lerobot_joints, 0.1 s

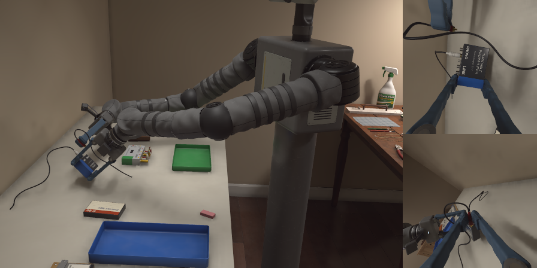R joints 39 36 -27 59 -75 63 -57, 728 -261 119, 57 80 -18, 52 -52 -68, 9. L joints 77 3 -97 63 -145 49 -51, 732 -124 71, 62 -34 -71, -63 32 -71, 59. Camera 768 1152 652, -31 -88 -34, -95 33 3
{"right_j1.pos": 38.7, "right_j2.pos": 35.9, "right_j3.pos": -27.3, "right_j4.pos": 59.3, "right_j5.pos": -74.9, "right_j6.pos": 62.7, "right_j7.pos": -57.5, "right_grip.pos": 7, "left_j1.pos": 76.6, "left_j2.pos": 3.1, "left_j3.pos": -97.1, "left_j4.pos": 62.6, "left_j5.pos": -145.3, "left_j6.pos": 49.0, "left_j7.pos": -51.0, "left_grip.pos": 48}

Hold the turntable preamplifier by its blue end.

{"right_j1.pos": 40.5, "right_j2.pos": 32.1, "right_j3.pos": -26.7, "right_j4.pos": 53.6, "right_j5.pos": -73.8, "right_j6.pos": 63.0, "right_j7.pos": -61.4, "right_grip.pos": 0, "left_j1.pos": 75.7, "left_j2.pos": 3.0, "left_j3.pos": -97.3, "left_j4.pos": 62.1, "left_j5.pos": -146.2, "left_j6.pos": 47.9, "left_j7.pos": -50.7, "left_grip.pos": 40}
